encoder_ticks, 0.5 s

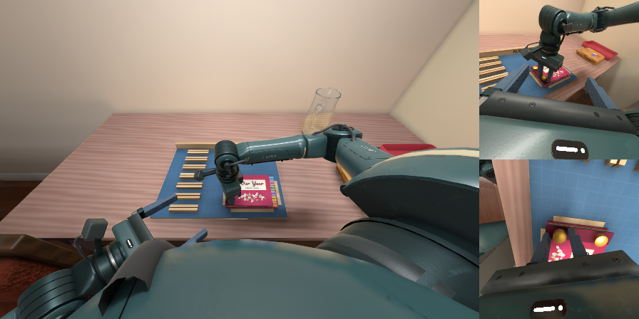R joints 59 40 -81 112 -116 88 -13, 384 -138 828, 1 0 -100, 99 -11 1, 35. L joints 18 55 -56 142 -136 19 1, 295 3 983, 32 -93 -20, -95 -33 1, 110. Torso joints 403. Base. Head -27 46. Camera 101 -36 1331, 62 -31 -72, -45 -89 0
2724,2508,1124,3327,728,3049,1896,35,2255,2677,1407,3660,499,2265,2057,110,403,0,0,2048,1744,2576

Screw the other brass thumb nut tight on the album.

2792,2512,1046,3325,763,3002,1237,35,2255,2677,1407,3660,499,2265,2057,110,403,0,0,2048,1745,2576
